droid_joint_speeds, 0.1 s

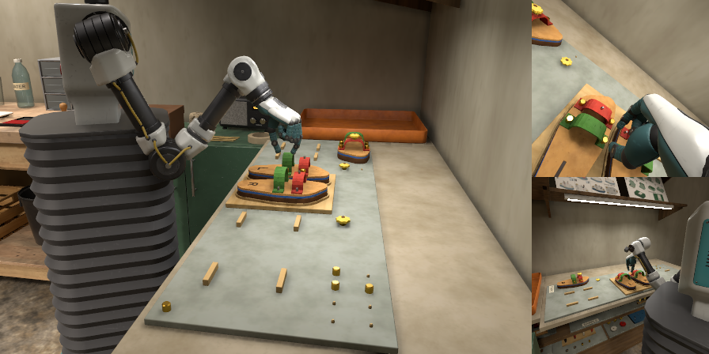R joints 19 -4 124 -19 -106 14, 446 -261 122, 0 0 -100, 91 -42 0, 13, tips 15 27 124, 15 67 125, 7 43 70, -10 41 61, -21 39 55. Torso joints 349. Base. Camera 125 -1321 429, 23 92 -33, 97 -25 -1

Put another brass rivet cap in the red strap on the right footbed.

[0.00, 0.02, 0.00, 0.02, -0.01, 0.01, 0.86, 0.000, 0.000, 0.000, 0.000, 0.000, 0.000, 0.000, 0.000, 0.000, 0.000, 0.000, 0.000, -0.003, 0.006, 0.011, 0.000, 0.000, 0.000, 0.00]
